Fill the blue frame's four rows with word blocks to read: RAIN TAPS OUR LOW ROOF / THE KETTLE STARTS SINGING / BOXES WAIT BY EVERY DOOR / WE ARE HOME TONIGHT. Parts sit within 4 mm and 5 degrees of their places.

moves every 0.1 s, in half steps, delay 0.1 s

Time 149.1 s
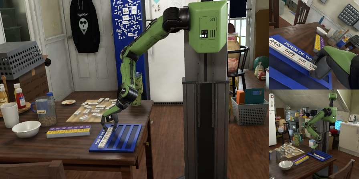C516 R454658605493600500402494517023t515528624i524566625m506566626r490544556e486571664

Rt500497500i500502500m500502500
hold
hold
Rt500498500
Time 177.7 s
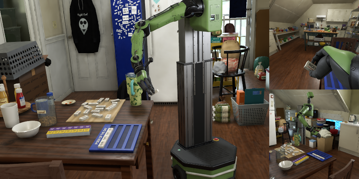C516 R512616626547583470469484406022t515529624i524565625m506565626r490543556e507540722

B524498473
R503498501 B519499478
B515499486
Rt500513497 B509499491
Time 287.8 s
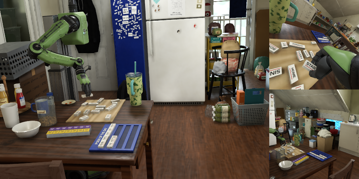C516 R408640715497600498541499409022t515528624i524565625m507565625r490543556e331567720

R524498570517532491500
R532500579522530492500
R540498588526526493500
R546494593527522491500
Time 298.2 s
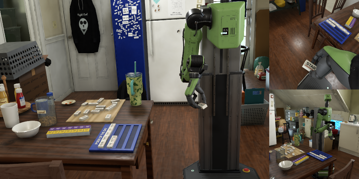C516 R573630599550586489415546476022t515528624i524565625m506564625r490543556e573610679

R501498501
hold
hold
hold
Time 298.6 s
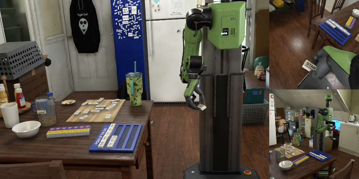C516 R572630596549586488414546477022t515528624i524565625m506564625r490543556e572611675

hold
hold
R500500500
hold
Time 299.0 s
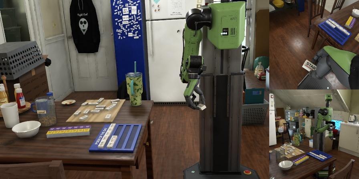C516 R572630596549586488414546477022t515528624i524565625m506564625r490543556e572611675

hold
hold
R480514494503500506500
R458528489506502511500
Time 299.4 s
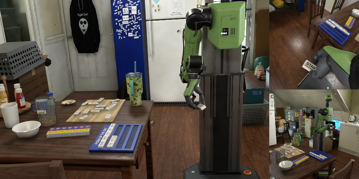C516 R572630597549586488414546477022t515528624i524565625m506564625r490543556e572610675

R432540483509504517500
R416546479510504518500
R407544481510506521500
R402540482510506521500
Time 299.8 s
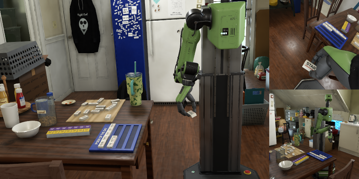C516 R557639593539592492409537482022t515528624i524565625m506564625r490543556e562609673

R398534487510508521500
R397530488507508521500
R394524491506508520500
R394520494506508520500
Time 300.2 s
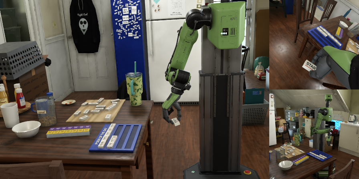C516 R533647590523597497403523489022t515528624i524565625m506564625r490543556e546605668

R394514496506510520500
R393510498506510520500t500513497
R391506499504510518500
R391504502504510518500
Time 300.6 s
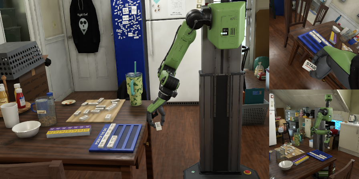C516 R511650589510599500401510497022t515528624i524565625m506564625r490543556e536600665

R393500506503510517500
R393496509503510517500
R393494512503510517500
R393494515502512516500
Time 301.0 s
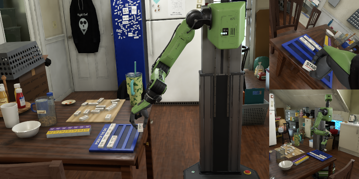C516 R492650590500600502400500503022t515528624i524565625m506564625r490543556e529596663

R394496519502512516500
R395496520500510514500
R414504522499508510500
R436512519497506506500
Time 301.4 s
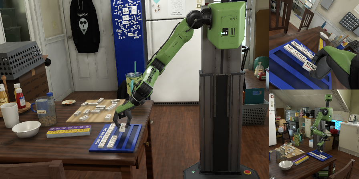C516 R470650594491600503401490511022t515528624i524565625m506564625r490543556e522590660

R465518513
R483518509
R496512504499500499500
hold
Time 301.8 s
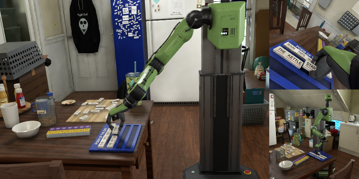C516 R463654596490599502401489513022t515528624i524565625m506564625r490543556e521589658

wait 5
R500498500500500500500
hold
hold
hold
R500510500503504497500
R500518500503508494500
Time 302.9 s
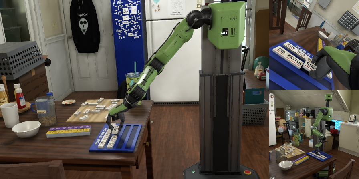C516 R463654596490599502401489513022t515528624i524565625m506564625r490543556e521589658

R500520500
R500516500500502497500
R501510501
R501506501
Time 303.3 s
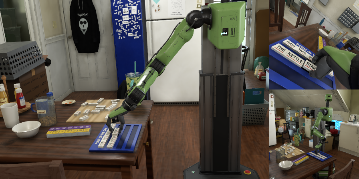C516 R463657596493600503402492516022t515528624i524565625m506564625r490543556e522590655

hold
R500502500
R501500499
R503500497
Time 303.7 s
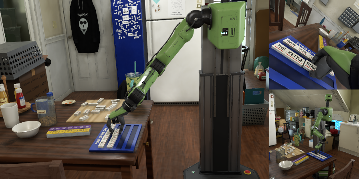C516 R463658596493600503402493516022t515528624i524565625m506564625r490543556e522590655

R503500497500500500500
R503502497
R501502496501500499500
hold
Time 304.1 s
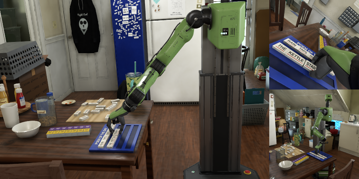C516 R463658596494600503402493516022t515528624i524565625m506564625r490543556e523590655

R500500497
hold
Rt502513497i499494499
hold
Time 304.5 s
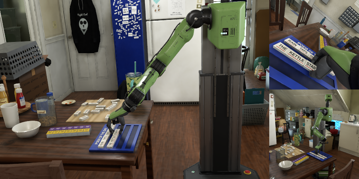C516 R463658595494600504402494516022t515528624i524565625m506565625r490543556e523590654

Rt502510497i499495499m500495498
Rt500503499i500498499m500498499
Rt500499500i500501500m500501500
Rt500498500i500502500m500502500
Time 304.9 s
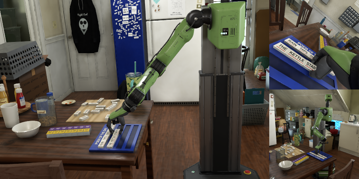C516 R463658595494600503402494516023t515528624i524565625m506566625r490543556e523590654

Rt500496500i500503500m500503500
hold
hold
Ri500500499
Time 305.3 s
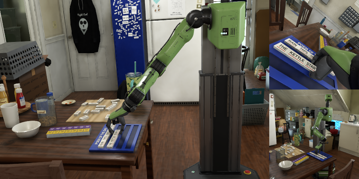C516 R463658595494600503402494516029t515525624i524569625m506569625r490543556e523590654

Ri500499500
Rt500498500
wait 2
R500496500t500499501
R500490500
R500478500500500503500i500501500r500499502
R500468500501500504500t500501500r500499505
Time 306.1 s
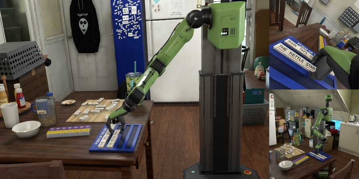C516 R463657595494600504402493516031t514523625i524568625m506569625r490543556e523590654

R503458500503500506500r500497506
R501446499504500507500r500498506
R496424496503498511500r500499505
R491406492503498514500
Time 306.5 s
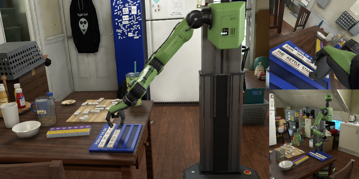C516 R463647595489599506402488516031t514523625i524569625m506569625r490540563e520588657

R490396490503496517500
R491394489502492518500r500500501
R496394490502490518500
R501394490502490518500
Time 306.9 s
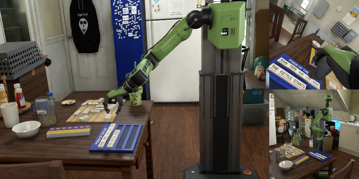C516 R461626593476597506404476512030t514524625i524569625m506569625r490540566e514582660

R510394490503488520500
R515396490503486520500
R523398491502484521500
R528398491502484521500
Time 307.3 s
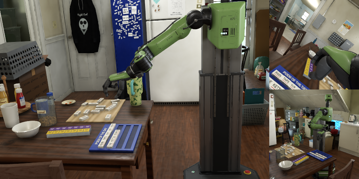C516 R462604591463593504407463503030t515524625i524569625m506569625r490540566e507572663

R535400493504482521500
R541406495504482521500
R540422497503484517500
R533442498503488514500
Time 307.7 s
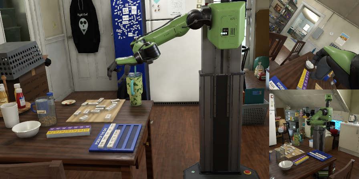C516 R469584589449586500415449490030t515524625i524569625m506569625r490540566e501560665

R517470500
R506490500
R500500500500500500500
hold
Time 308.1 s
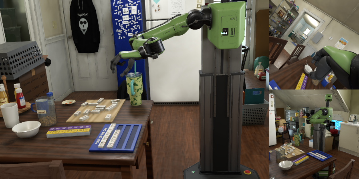C516 R472578589445584499417445486030t515524625i524569625m506569625r490540566e499555665

hold
hold
B496500503
B489500507
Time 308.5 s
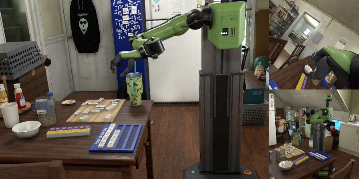C516 R472579589445583499417445486030t515524625i524569625m506569625r490540566e499555665

B480500514
B472499521
R503496503 B464499529
B457498533
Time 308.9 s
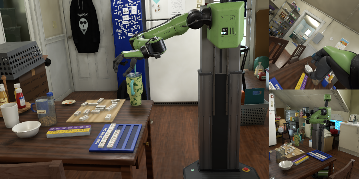C516 R476579593445584497418445483030t515524625i524569625m506569625r490540566e500555669

B450498536
B444498539
B439497542
B434497546
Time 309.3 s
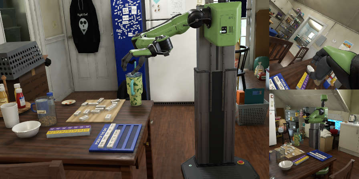C516 R489578600446584491420446474030t515524625i524569625m506569625r490540566e503555679

B430496548
B427496548
B426496550
B425496549
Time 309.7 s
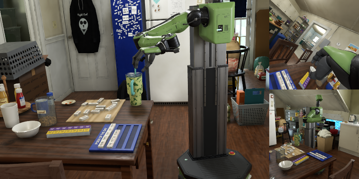C516 R500578609447584484424445464030t515524625i524569625m506569625r490540566e505555688

B425496550
B425496549
B427496548
B430496546
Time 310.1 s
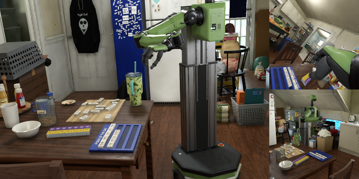C516 R514578625451584476431445452030t515524625i524569625m506569625r490540566e505555704

B433497543
B437497539
B443497537
B449498534
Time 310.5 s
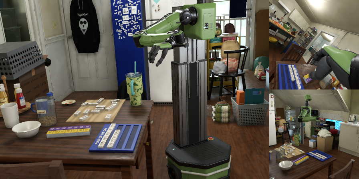C516 R522578638454584470438445444030t515524625i524569625m506569625r490540566e504555716

B456498528
B463498523
B470499519
R502502498 B478499512
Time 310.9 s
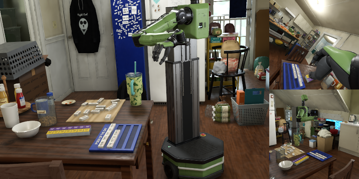C516 R526578645457584466442445440030t515524625i524569625m506569625r490540566e503555721

B487499508
B495499503
B499499495
B500499484
